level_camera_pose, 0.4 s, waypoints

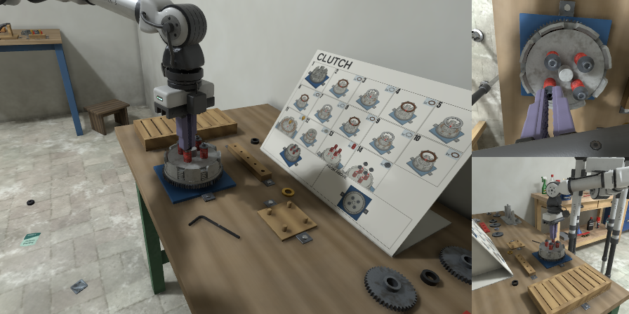R -88 283 534, 0 100 0, 69 0 72, 8. Base. Camera 392, 3 51 86, 100 -5 0
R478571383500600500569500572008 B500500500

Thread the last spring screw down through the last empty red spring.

R478571384499600500599501510000
